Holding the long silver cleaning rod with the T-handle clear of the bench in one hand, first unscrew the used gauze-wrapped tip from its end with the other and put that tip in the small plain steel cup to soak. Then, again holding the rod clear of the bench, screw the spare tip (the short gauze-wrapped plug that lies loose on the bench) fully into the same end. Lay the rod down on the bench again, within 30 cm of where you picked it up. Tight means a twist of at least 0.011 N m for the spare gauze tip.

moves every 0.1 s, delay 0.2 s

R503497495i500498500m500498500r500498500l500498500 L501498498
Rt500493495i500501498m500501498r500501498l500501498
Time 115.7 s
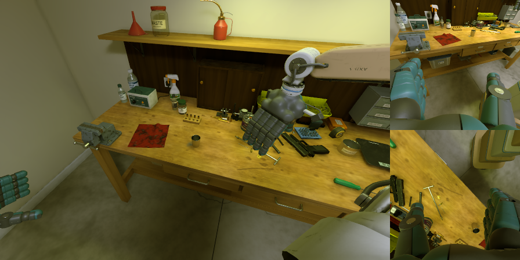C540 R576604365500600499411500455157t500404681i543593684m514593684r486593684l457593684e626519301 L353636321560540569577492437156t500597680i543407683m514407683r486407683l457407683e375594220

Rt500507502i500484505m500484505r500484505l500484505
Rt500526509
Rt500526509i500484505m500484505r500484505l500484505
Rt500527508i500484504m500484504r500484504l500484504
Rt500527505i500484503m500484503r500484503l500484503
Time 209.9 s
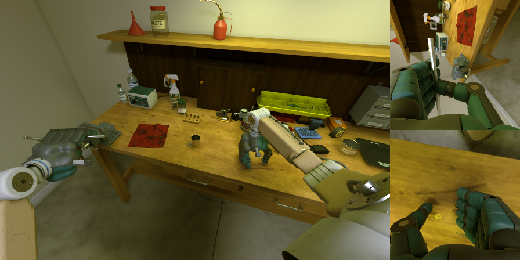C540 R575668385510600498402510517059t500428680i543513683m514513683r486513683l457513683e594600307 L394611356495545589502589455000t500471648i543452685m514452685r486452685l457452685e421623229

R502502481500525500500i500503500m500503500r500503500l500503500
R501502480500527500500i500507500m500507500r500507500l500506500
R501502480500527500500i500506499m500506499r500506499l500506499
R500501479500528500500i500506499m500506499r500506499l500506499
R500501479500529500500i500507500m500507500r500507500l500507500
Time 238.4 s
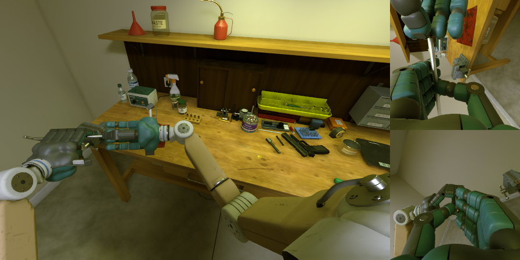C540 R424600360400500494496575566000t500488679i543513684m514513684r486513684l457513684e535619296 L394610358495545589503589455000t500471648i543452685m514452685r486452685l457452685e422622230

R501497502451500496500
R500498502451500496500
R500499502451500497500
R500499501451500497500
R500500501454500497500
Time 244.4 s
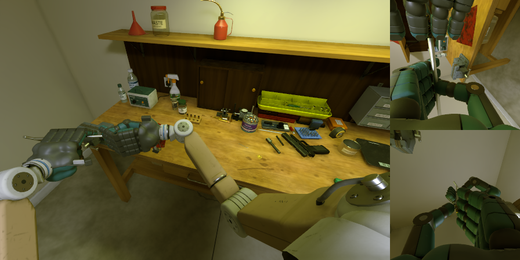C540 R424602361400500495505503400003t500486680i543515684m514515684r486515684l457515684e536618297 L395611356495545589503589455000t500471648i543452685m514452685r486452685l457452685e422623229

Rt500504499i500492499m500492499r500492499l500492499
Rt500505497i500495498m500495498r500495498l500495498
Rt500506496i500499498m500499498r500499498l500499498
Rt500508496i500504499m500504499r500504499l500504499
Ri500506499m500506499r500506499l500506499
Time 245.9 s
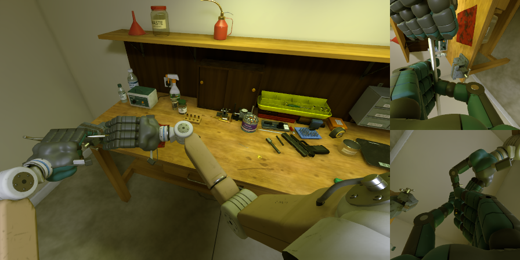C540 R424603360400500495503411455000t500483683i543508684m514508684r486508684l457508684e536619295 L395612356495545589502589455000t500471648i543452685m514452685r486452685l457452685e422623229

R501498495448500497500i500506499m500506499r500506499l500506499
R501497496448500497500i500506499m500506499r500506499l500506499
R501496496448500497500
R502496496448500497500i500501500m500501500r500501500l500501500
R502496496448500497500i500497501m500497501r500497501l500497501
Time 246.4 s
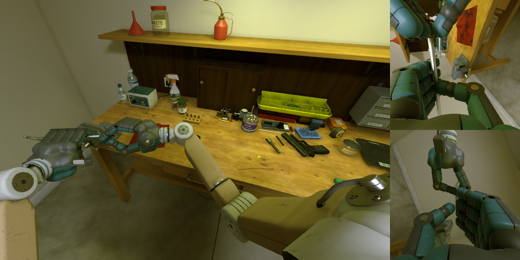C540 R424603359400500495497414551002t500486680i543514683m514514683r486514683l457514683e536620294 L395611356495545589502589455000t500471648i543452685m514452685r486452685l457452685e422623229

R501495497448500497500i500494501m500494501r500494501l500494501
R500494498448499497500i500494501m500494501r500494501l500494501
R501495499448499496500i500494501m500494501r500494501l500494501
R501495499448500496500i500494500m500494500r500494500l500494500
R501495499448500497500t500502499i500495499m500495499r500495499l500495499
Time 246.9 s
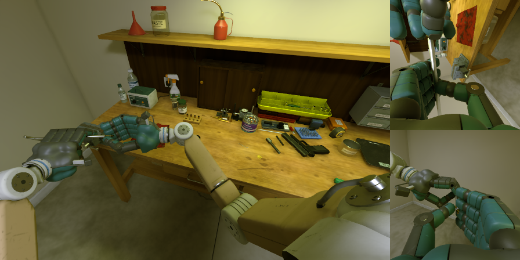C540 R424601359400500494494497600000t500487680i543512684m514512684r486512684l457512684e535619296 L394610358495545589502589455000t500471648i543452685m514452685r486452685l457452685e422622230

R500495500448500497500i500497497m500497497r500497497l500497497
R500496501448500497500t500504498i500503499m500503499r500503499l500503499
R501496501448500497500t500505497i500506499m500506499r500506499l500506499
R501496501448500496500t500505497i500506499m500506499r500506499l500506499
R501497502448500496500
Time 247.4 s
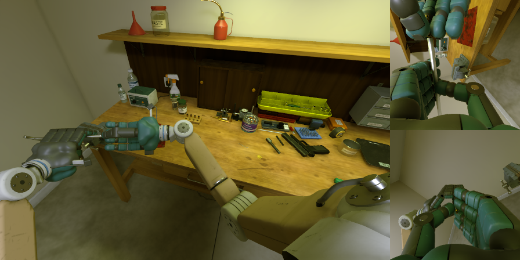C540 R424600360400500494496583556000t500486680i543509684m514509684r486509684l457509684e535619297 L394610358496545589503589455000t500471648i543452685m514452685r486452685l457452685e421622230

R501498502448500496500t500498501i500497500m500497500r500497500l500497500
R501499502448500497500t500496503i500494501m500494501r500494501l500494501
R501500501448500497500t500494505
R501500501452500497500t500494504i500494500m500494500r500494500l500494500
R501499500470500498500t500496503i500495499m500495499r500495499l500495499
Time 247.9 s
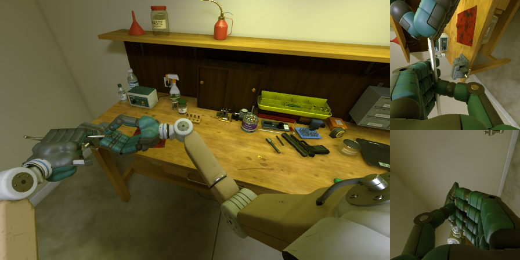C540 R424600360400500494502592460000t500488679i543513684m514513684r486513684l457513684e536619296 L395611356495545589502589455000t500471648i543452685m514452685r486452685l457452685e422623229

R501498500490500499500t500501500i500497499m500497499r500497499l500497499
R501497499t500503498i500500498m500500498r500500498l500500498
Rt500504497i500504499m500504499r500504499l500504499
Rt500502498i500504500m500504500r500504500l500504500
R501498498t500499501i500500501m500500501r500500501l500500501
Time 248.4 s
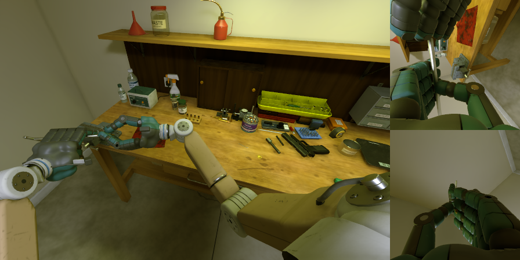C540 R424601361400500494504564423000t500483682i543508684m514508684r486508684l457508684e536618297 L395611356495545589503589455000t500471648i543452685m514452685r486452685l457452685e422623229

R502499498t500497502i500497501m500497501r500497501l500497501
R502500497t500496502i500498500m500498500r500498500l500498500
R501499497504500500500t500496501i500500499m500500499r500500499l500500499
R501498497522500501500t500496501i500502500m500502500r500502500l500502500
R501497497542500503500t500494500i500506500m500506500r500506500l500506500
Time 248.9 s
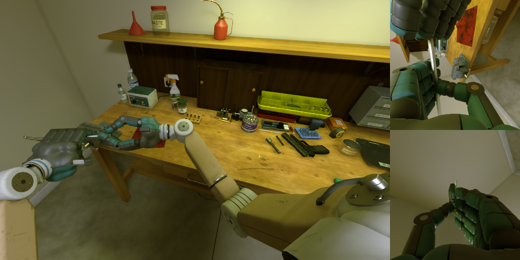C540 R424601360400500494504564423000t500484682i543510684m514510684r486510684l457510684e536619296 L395611356495545589503589455000t500471648i543452685m514452685r486452685l457452685e422623229

R501498497551500504500t500491499i500510500m500510500r500512500l500510500
R501498497552500504500t500493498i500509500m500511499r500510500l500509500
R501498497552500504500t500496498m500509499
R501498497551500504500m500503500r500503500
R501499497552500504500
